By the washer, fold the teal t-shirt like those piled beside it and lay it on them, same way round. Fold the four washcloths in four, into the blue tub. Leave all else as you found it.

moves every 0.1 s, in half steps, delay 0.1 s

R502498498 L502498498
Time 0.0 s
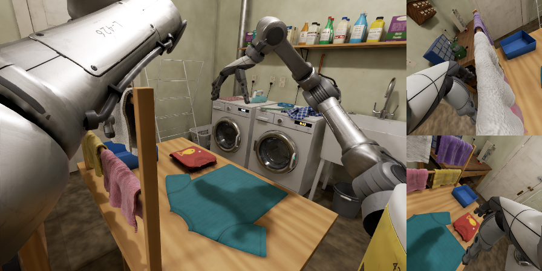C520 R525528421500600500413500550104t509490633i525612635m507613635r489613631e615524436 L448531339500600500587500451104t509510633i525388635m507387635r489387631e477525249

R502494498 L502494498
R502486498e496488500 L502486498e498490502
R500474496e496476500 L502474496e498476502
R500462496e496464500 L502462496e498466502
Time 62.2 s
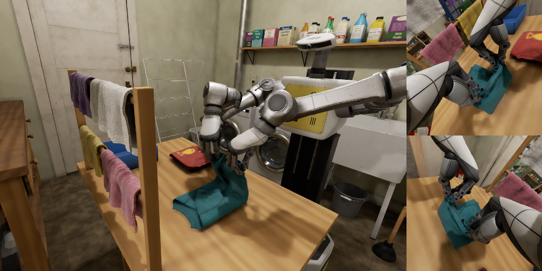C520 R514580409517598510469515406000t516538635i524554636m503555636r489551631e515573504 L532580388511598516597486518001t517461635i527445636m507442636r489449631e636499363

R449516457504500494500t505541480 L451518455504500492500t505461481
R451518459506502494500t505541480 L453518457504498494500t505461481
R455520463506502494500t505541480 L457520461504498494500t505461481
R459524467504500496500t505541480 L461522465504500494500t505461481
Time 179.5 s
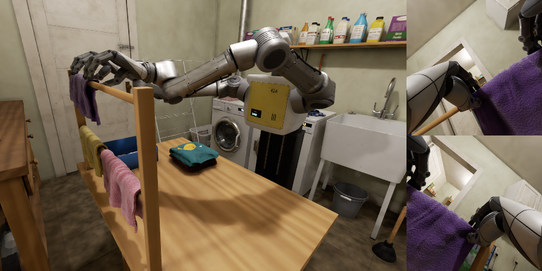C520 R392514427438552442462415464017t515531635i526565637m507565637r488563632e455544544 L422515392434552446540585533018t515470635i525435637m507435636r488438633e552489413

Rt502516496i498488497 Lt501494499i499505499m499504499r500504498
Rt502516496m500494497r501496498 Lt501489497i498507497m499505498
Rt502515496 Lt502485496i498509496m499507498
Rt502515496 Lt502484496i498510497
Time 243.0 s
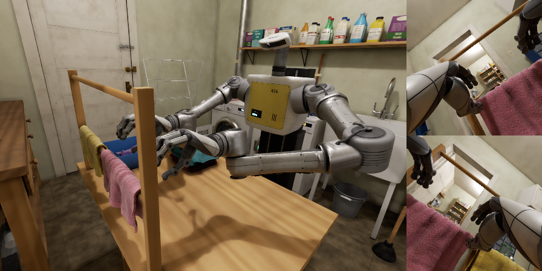C520 R448558382439553441463415462045t514520634i525582635m506581635r489582631e475575507 L477558348433553448541585533045t514480634i525418635m507418635r488418631e608548366

R476516483 L480516482
R476516481 L478516482
R476516481498502500500 L478516482498498500500
R478514484 L480514484
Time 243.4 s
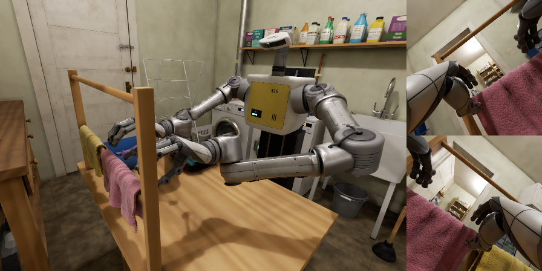C520 R443562378439553442462415463045t514520634i525582635m506581635r489582631e476574504 L473562344434553447542585533045t514480634i525418635m507418635r488418631e604550367

R480512488 L484512486
R484508492 L486508490e480506508
R494504496 L492504496e484498504
R500498500500500498500 Le490498502
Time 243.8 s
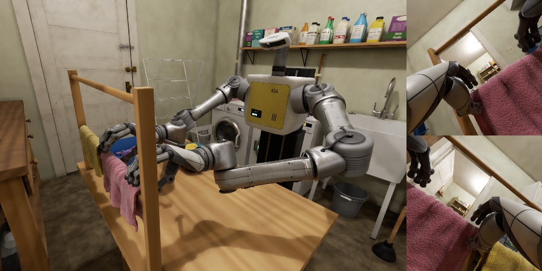C520 R438565375438553442462415464045t514520634i525582635m506581635r489582631e477574501 L469565340434553446541585533045t514480634i525418635m507418635r488418631e600552369

hold
hold
hold
hold
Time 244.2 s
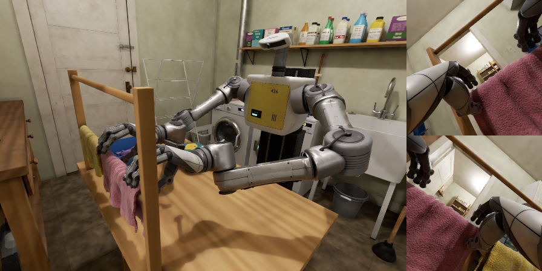C520 R438565374439553442461415464045t514520634i525582635m506581635r489582631e477574500 L468565340434553446541585533045t514480634i525418635m507418635r488418631e599551369

R500500502 L500496502
hold
L500496502
L500498502
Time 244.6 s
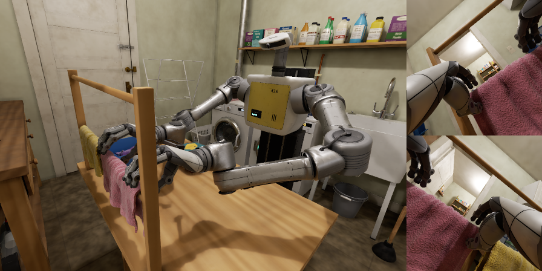C520 R438565374439553442461415464045t514520634i525582635m506581635r489582631e478574500 L468565340434553446541585533045t514480634i525418635m507418635r488418631e599551369

hold
hold
hold
hold
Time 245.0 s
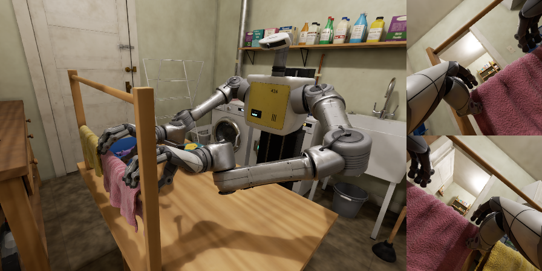C520 R438566374439553442461415464045t514520634i525582635m506581635r489582631e478574500 L468565339434553446541585533045t514480634i525418635m507418635r488418631e599551369

Rt501504500i500496500m500497500r500497500 Lt500497500i500503500m500503500r500504500
Rt501505500i500495500m500495500r500495500 Lt501495500i500504500m500504500r500505500
Rt501505500i500495500r500495500 Li500504500m500504500r500505500
Rt501504500i500495500m500495500r500495500 Li500504500m500504500r500505500
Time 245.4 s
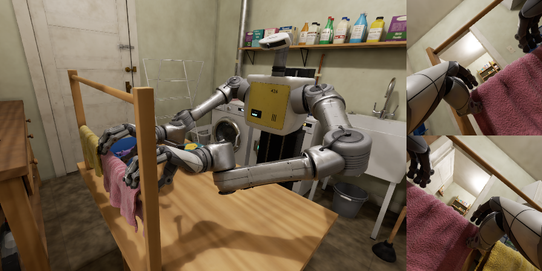C520 R438566374439553442461415464040t514523634i525579635m506579635r489579631e478574500 L468565340434553446541585533041t514478634i525421635m507420635r488421631e599551369

Rt501504500i500495500m500495500r500495500 Lt500497500i500504500m500504500r500505500
Ri500495500m500495500r500495500 Li500504500m500504500r500505500
Rt501504500i500495500m500495500r500495500 Li500504500m500504500r500505500
Rt501504500i500495500m501495500r500495500 Lt500497500i500504500m500504500r500505500
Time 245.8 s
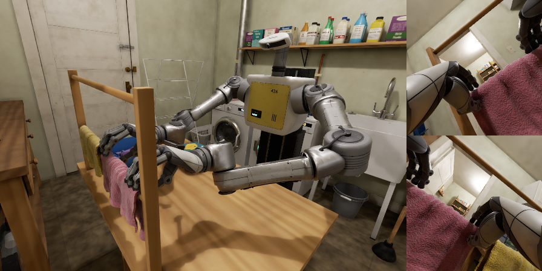C520 R438566374439553442461415464029t515527634i525573635m506572635r489573631e477574500 L468565340434553446541585533032t515474634i525426635m507425635r488427631e599551369

Rt501504500i500495500m501495500r500495500 Li500504500m500504500r500505500
Rt501504500i500495500m500495500r500495500 Lt500497500i500504500m500504500r500505500
Rt501504500i500494500m500495500r500495500 Lt500497500i500504500m500504500r500505500
R500498504t501504500i500493499m500494499r500495500 Lt501496500i500504500m500504500r500506500
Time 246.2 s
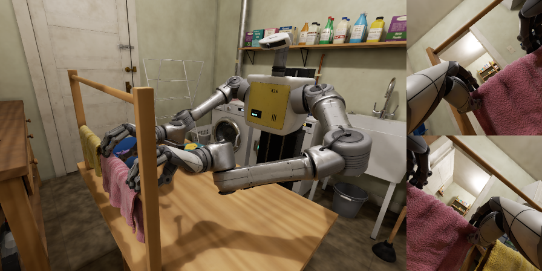C520 R438565374438553442461415464020t515531634i525568636m507568636r489567632e477574500 L468565340434553446541585533024t515471634i525431635m507431635r488434632e599551369

Rt501505500i499492499m500493499r500494500 Li500505500m500505500r500506500
Rt501507500i499496499m500493499r500494499 Lt501495500i500505500m500505500r500507499
Rt501504499i499495499m499497499r500493499 Lt501494500i500506500m500505500r500503499
Rt501510498i499492498m499495498r500496499 Lt501493500i500507500m500506500
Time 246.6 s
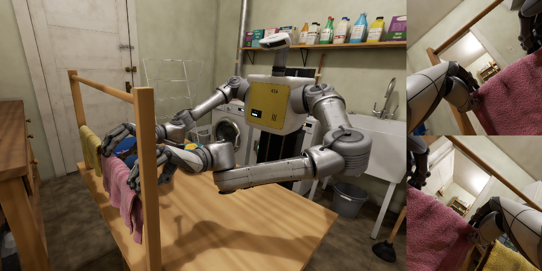C520 R438565374438553442461415464019t515531636i525566637m507566637r489564632e477574500 L468565340434553446541585533021t515471635i525434636m507434636r488436633e599551369

Rt502515496i499489497m499493497r500496498 Lt500498499i499508499m500507499
Rt502517495i498488496m500492497r500495498 Li499504499m500508499
Rt502517495r500496498 Lt501490498i499508498m500505498r500503499
Rt502517495 Lt502485497i498510497m499505497r500503499
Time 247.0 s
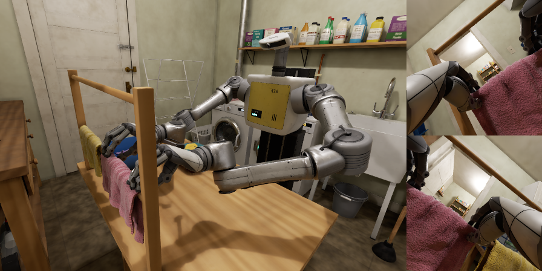C520 R438565374438553442461415464017t515532635i526565637m507565637r489563632e477574500 L468565340434553446541585533020t515472635i525436637m507437638r488437632e599551369

Rt502517496 Lt502481496i498512496m499506496r500504499
Rt502517496r500497499 Lt502482496
Rt502517496 Lt502482496
Rt502517495 Lt502482496
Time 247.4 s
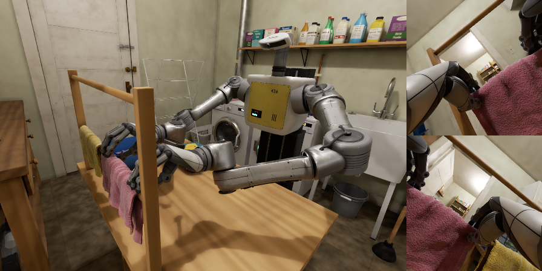C520 R438565374438553442461415464017t515532635i525565637m507565637r489563632e477574500 L468565340434553446541585533019t515471635i526436637m506436637r488437632e599551369

Rt502517495 Lt502482496
Rt502517495 Lt502482496
Rt502516496 Lt502482496
Rt502516496 Lt502482495
Rt502517496 Lt502482495
Rt502517496 Lt502482495
Rt502517495 Lt502482496
Rt502517495 Lt502482496
Rt502517495 Lt502482496
Rt502517496 Lt502482495
Rt502517496 Lt502482495
R500502502t502517496 L500502502t502482495m500507497
R502502504t502517495 L502500504t502482495
R502500504t502517495 Lt502482495
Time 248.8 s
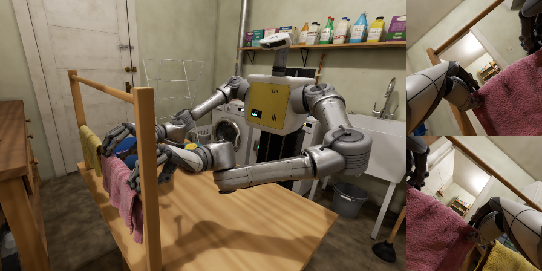C520 R438565375438553442461415464017t515532635i525565637m507565637r489563632e477574500 L468565340434553446541585533018t515471635i526436637m507436637r488437633e599551369

R504500504t502517495 L504498506t502482496
R504498506t502516496 Lt502482496
R506498506t502516496e498494500 L506496508t502482496
R506496506t502516496 L506494508t502482495
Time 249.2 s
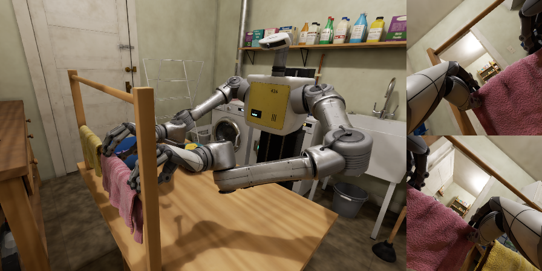C520 R438564375439553442461415464016t516533635i525565636m507565637r489563632e477574501 L468565340434553446541585533018t515470635i526436637m507436637r488437633e599551369

R504498506t502515496 L506494508t502482495
R502500506t501514496 L504496506t502482495i498512496r500503499
R500500504t501512496 L502500502t501487497
R498500502t501510497r500499500 L500500502t501491498
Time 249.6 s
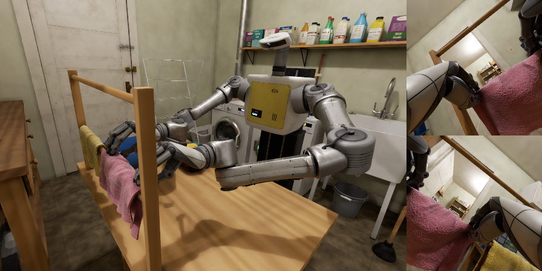C520 R440564376439553442461415464005t517539634i524559635m507562636r489560631e477573501 L470564341434553446541585533004t517462633i525442635m507441634r488441631e601551368

R500500504t501510497 L500498502t501491498r500501500
R500498504t501509497 L502496502t501491497m500503499
R500498504t501509497r500499500 L502496504t501491497
R502496504t501509497 L502496504t501491497i499507498r500501500
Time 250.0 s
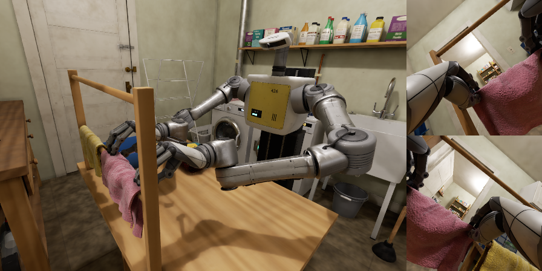C520 R440563376439553442461415464004t517540634i524559635m507561635r489559631e476573502 L470563341434553446541585533003t517461634i525442635m507441635r488442631e601550368

R502496506t501509497 L502494506t501491497
R502496506t500509497r500499500 L504494506t501491497
R504496506t500509498 L504494506t501490497r500501500
R504494506t500509498 L504494504t501490497
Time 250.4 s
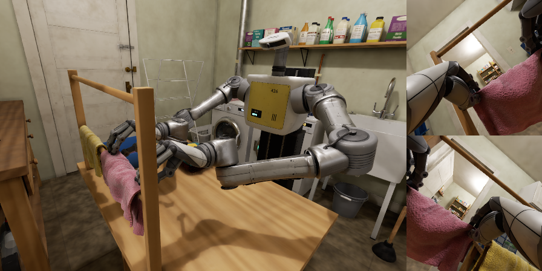C520 R440563377439553442461415463003t517540634i524559635m507560635r489558631e476574502 L471563342434553446541585533003t517461634i525443635m507441635r488443631e602550368

R504494506t500509497r500499500 L504494504t501490497m499503499
R504494504t501509497i499493499m500496499 L504496506t501490497i498507497r500501500
R504496504t501509497i499493498 L504496506t501490497
R504494504t501509497r500499500 L504494506t501490497
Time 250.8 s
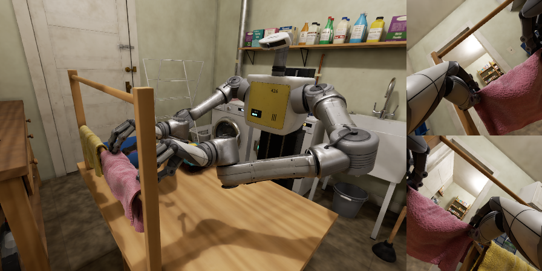C520 R441562377439553442461415464003t517540634i524558635m507560635r489558631e476574503 L471562342434553446541585533003t517461634i525443635m506441635r488444631e602550368

R504494506t501510497i499493498m500496499 Lt501490497r500501500
Rt501510497 L504496504t501490497
R504498504t501511497r500499500 Lt501490497
Rt501512496m499496498 Lt501490497r500501500
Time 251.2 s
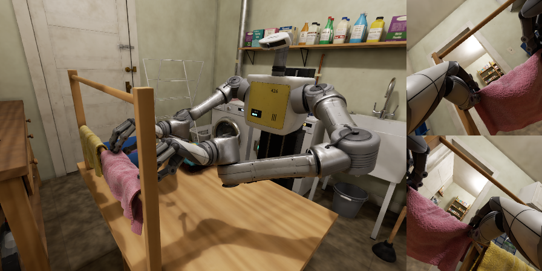C520 R441562378439553442461415464003t517539634i524557636m507559636r489557631e476574503 L472562343434553446541585533003t517461634i524443635m506441635r488445631e603550367

Rt501512496i499493497m499495498 Lt501490497
Rt501512496r500499500 Lt501490497
Rt501512496 Lt501490497r500501499
Rt501512496 Lt501490497
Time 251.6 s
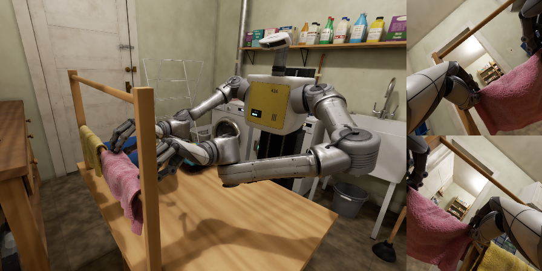C520 R442562378439553442461415464003t517540634i525557635m506559636r489556631e476574503 L472562343434553446541585533003t517461634i524443635m506441635r488446631e603550367

Rt501512496r500499500 Lt501490497
Rt501512496 Lt501490497
R502496504t501514496i498492497r500499499 L502496504t501488496i499508497m500504498
R504490508t502519493i498489496m500493497r500498499 L506490508t501483494i498511496m500506498
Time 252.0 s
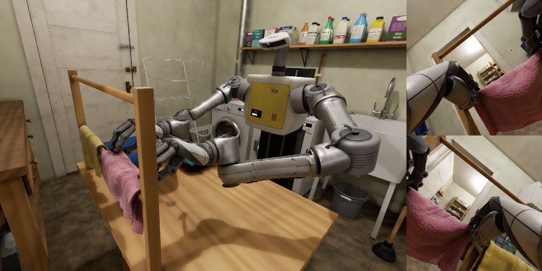C520 R442562378439553442461415463002t517540634i525557635m506559636r489554631e476574503 L472562343434553446541585533002t517461634i525443635m506441635r488447630e603550367

R508482512t502520493 L510482510502500498500t502482494
R512478514502500498500t502520492i498488495 L514476514t502482494
R516476516t502520492 L516474516502500498500t502481493i498512495m500506497
R516474518502500498500t502520492 L516476516502500496500t502481493
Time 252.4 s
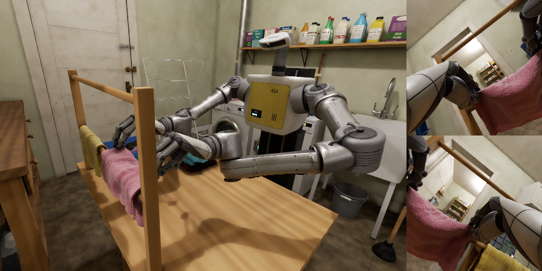C520 R444558380439554442461416463002t517540634i525557635m506559636r489553630e475573504 L474558345435555447542584534002t517460634i525443636m506442635r488447630e605547366

R516476520504500496500t502520492 L518476516502500496500t502481493
R520478520t502520493e492490504 L520478520502500496500t502481493e510478494
R522480522502500498500t502520493e492492504 L524480521502500496500t502481493e512478494
R524484523504502496500t502520493e494494504 L526484523502500496500t502481493e514484496
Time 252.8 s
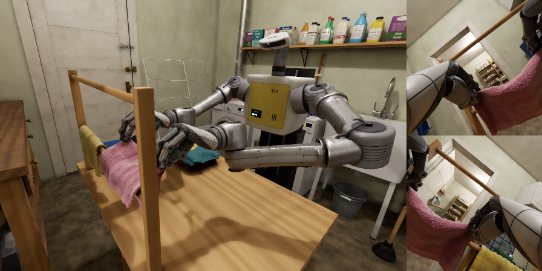C520 R447555383440557443459418461002t517540634i525557635m506559636r489553630e474572505 L478554348436557448545582536001t517460634i525444635m506442635r488447630e607544365

R525488525504500494500t502520492 L528488523504500496500t502481493e514490496
R529494527506500494500t502520492 L531492525506500492500t502481493e520482494
R533498529510500492500t502520492 L535498527508500490500t502481493e522482494
R541502527510498490500t502520492 L541500527510500488500t502481493e526482495
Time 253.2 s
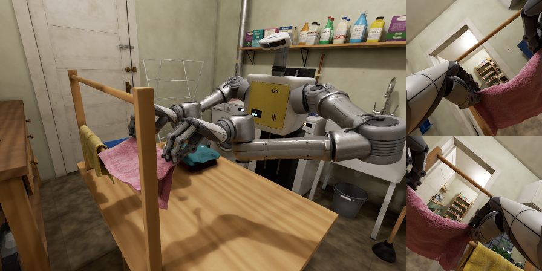C520 R453553388443561446455421458002t517540634i525557635m506559636r489553630e472572507 L484553353439562450548579538001t517460634i525444635m506442635r488447630e612540364

R545502527510498488500t502520492 L545502525510502488500t502481493e530478495
R543506523512500488500t502520492 L546506521508502488500t502481493e534476495
R538506517512500490500t502521493m500493497 L540506515508502488500t502481493
R528508509510500490500t502521493 L530506507510500488500t502481493
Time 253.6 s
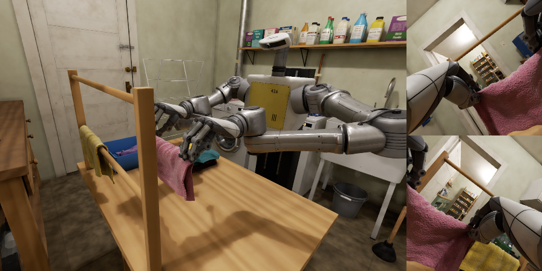C520 R464555394449571451449429451002t517540634i525557635m507559636r489553630e473573507 L495555358445571456556571544001t517461634i525444635m506442635r488447630e621534362

R518508502510500488500t502521493 L520506500510500488500t502481493
R512508496510498488500t502521492i497488495 L512510496508502488500t502481493
R508510494510498490500t502521492i497487495m499492496 L508510492508502488500t502481493
R506512492508498492500t502521492 L508512492508502488500t502481493
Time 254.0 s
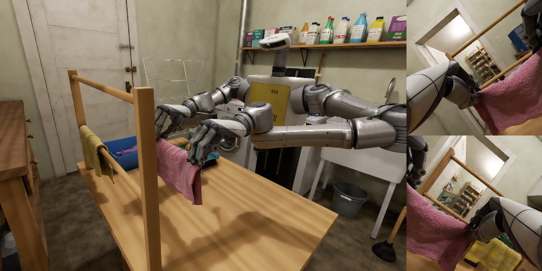C520 R466557393455577455445436446002t517540635i524557635m507559636r489553630e474572505 L498557357450577461561564547001t517461634i525444635m506442635r488447630e624532362

R506514492508500492500t502521492 L506512492508500490500t502481493m500506498
R506514492508500492500t502521492 L506514492506500492500t502481493
R504516492508498492500t502521492 L506514490506500492500t502481493
R504514492506498492500t502521492 L506514490506500492500t502480493
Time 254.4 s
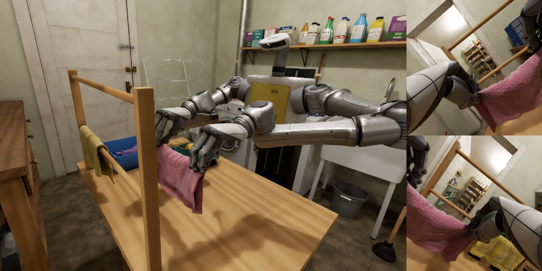C520 R468562390460583461441444441001t517540635i524557636m506558636r489553630e475572501 L500561354456583466566556551001t517461634i525444635m507442635r488447630e625529362

R504512494506500492500t502521492 L504514492506502492500t502480493
R502512494506500494500t502521492 L502514494504502492500t502480493
R502510494504500496500t502521492e502492494 L502510494502500494500t502480493
R502506498t502521492 Lt502480492m499507497
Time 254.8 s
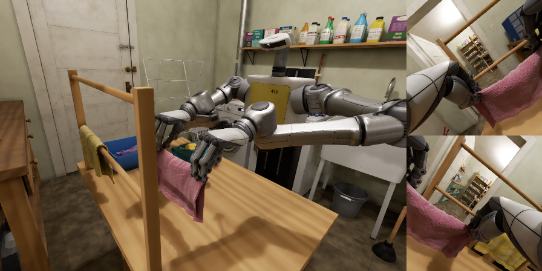C520 R469565388464586464439449439001t517540635i524557636m506558635r489553630e476571499 L501565352460586469569550552001t517461634i525444635m507442635r488447630e625528362

Rt502522492 Lt502480492
Rt502522492 L500498504t502480492
Rt502522492 Lt502480492
Rt502522492 Lt502480493
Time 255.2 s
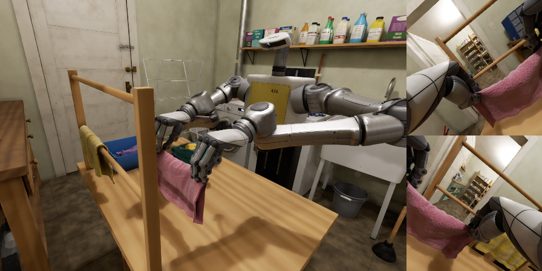C520 R469565388465586464439450439001t517540635i524557636m506558635r489553630e476571499 L501565352460586469569550552001t517461634i525444635m506442635r488447630e625528362

Rt502522492 Lt502480493
Rt502522492 Lt502480493
Rt502522492 Lt502480492
Rt502522492 Lt502480492
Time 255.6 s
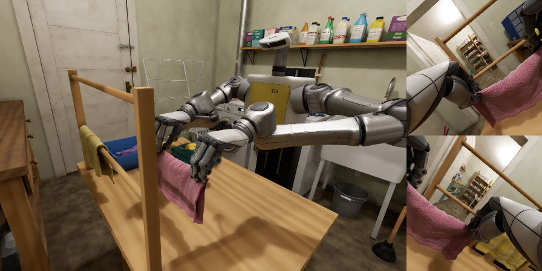C520 R469565388465586464439450439001t517540635i524557636m506558635r489553630e476571499 L501565352460586469569550552001t517461634i525444635m506442635r488447630e625528362

Rt502522492 Lt502480492
Rt502522492 Lt502480492
Rt502522492 Lt502480493
Rt502522492 Lt502480493
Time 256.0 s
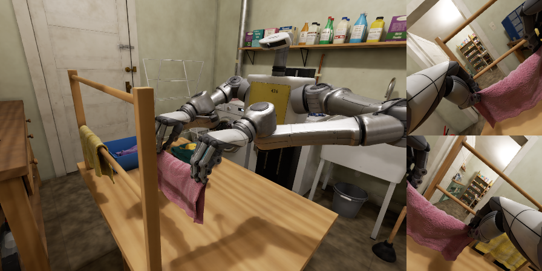C520 R469565388465586464439450439001t517540635i524557636m506558635r489553630e476571499 L501565352460586469569550552001t517461634i525444635m506442635r488447630e625528362

Rt502522492 Lt502480493
Rt502522492 Lt502480492
Rt502522492 Lt502480492
Rt502522492 Lt502480492
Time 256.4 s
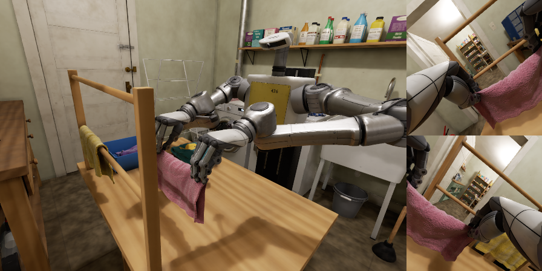C520 R469565388465586464439450439001t517540635i524557636m506558635r489553630e476571499 L501565352460586469569550552001t517461634i525444635m506442635r488447630e625528362

Rt502522492 Lt502480492
Rt502522492 Lt502480493
Rt502522492 Lt502480493
Rt502522492 Lt502480492
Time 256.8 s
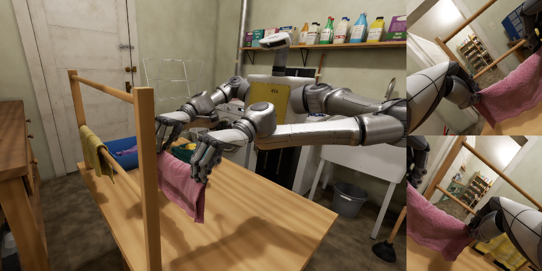C520 R469565388465586464439450439001t517540635i524557636m506558635r489553630e476571499 L501565352460586469569550552001t517461634i525444635m506442635r488447630e625528362

Rt502522492e484474506 Lt502480492
Rt502522492e464440511 Lt502480492
Rt502522492e456420515 Lt502480492
Rt502522492e460412513 Lt502480493
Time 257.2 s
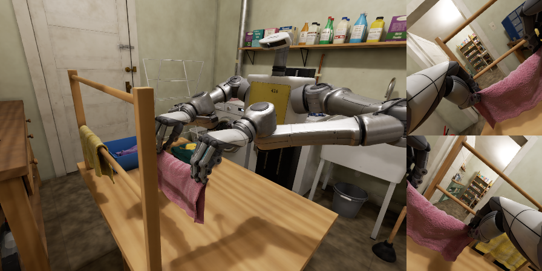C520 R469565388464586464439449439001t517540635i524557636m506558635r489553630e473565501 L501565352460586469569550552001t517461634i525444635m506443635r488447630e625528362

Rt502522492e468412509 Lt502480493
Rt502522492e478424506 L502498502502500500500t502480493
Rt502522492 Lt502480492
Rt502522492 Lt502480492
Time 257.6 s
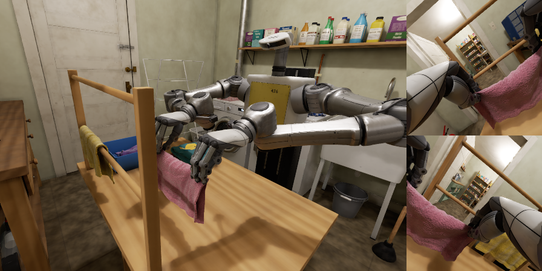C520 R469565388464586464439449439001t517540635i524557636m506558635r489553630e466547503 L501565352460587470569550553001t517461634i525444635m506442635r488447630e626528362

Rt502522492 L500498504t502480492
Rt502522492 Lt502480492
Rt502522492 Lt502480493
Rt502522492 Lt502480493
Rt502522492 Lt502480493
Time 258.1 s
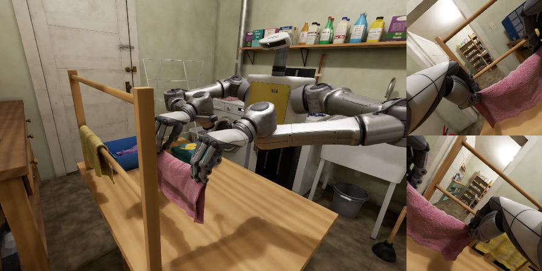C520 R469565388465586464439450439001t517540635i524557636m506558635r489553630e465546503 L501565352460587470569550553001t517461634i525444635m506442635r488447630e626528362

Rt502522492 Lt502480492
Rt502522492 Lt502480492
R498502500t502522492 L498502500t502480492
R492516496t502522492 L494514494498500500500t502480492
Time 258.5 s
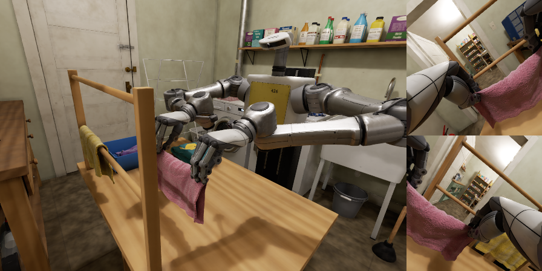C520 R469565388465586464439450439001t517540635i524557636m506558635r489553630e465546503 L500565352460587470569550553001t517461634i525444635m506443635r488447630e625528362

R488528490t502522492e504510496 L490528490t502480493
R488534488t502522492 L490534486498500502500t502480493
R492534490498500502500t502522492 L492536490t502480493
R494538494t502522492 L494538492498500502500t502480492e492530502
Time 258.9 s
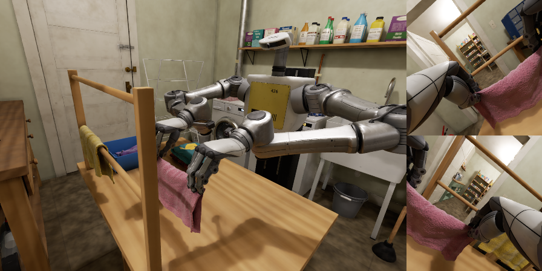C520 R466572386465586464439450439001t517540635i524557636m506558635r489553630e466548502 L499571349460586469569551552001t517461634i525444635m506442635r488447630e624532362

R496538498496500502500t502522492 L496536494498500502500t502480492e492526502
R498538500496500502500t502522492 L500536498498500502500t502480492e496528502
R504536506498500504500t502522492 L506536504498500504500t502480493e502530502
R516532514496498504500t502522492 L516534516498500504500t502480493e512530502
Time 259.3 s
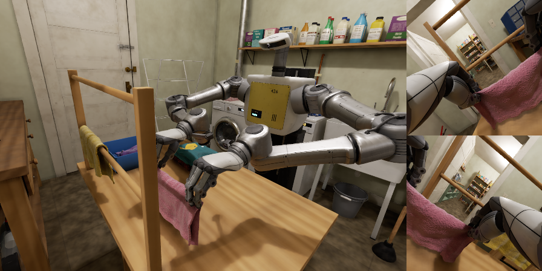C520 R466580385463585463440447440001t517540635i524557636m506558636r489553630e467554502 L498580347459585468568552552001t517461634i525444635m506442635r488447630e623538362

R527528525t502522492 L527528527496500504500t502480493
R535528537496500504500t502522492 L537526535496500504500t502480492
R541530541t502522492e504526514 L539528539t502480493
R541530537498500502500t502522492 L539530539498500502500t502480493
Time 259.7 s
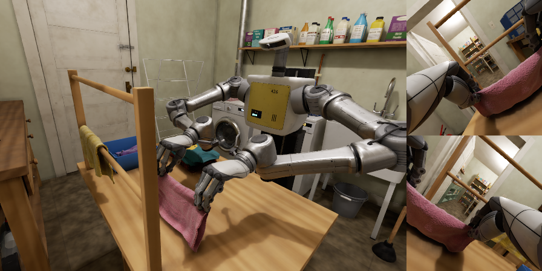C520 R472587390461583460442444441001t517540635i524557636m506559636r489553630e468560505 L504587353456583466566555550001t517461634i525444635m506442635r488447630e628544363

R537530535t502522492 L537530535498500502500t502480493
R535534535t502522492 L535532533t502480493
R535532535498500502500t502522492 L535532533t502480493
R535530533t502522492e508524508 L533532535t502480493e520520506
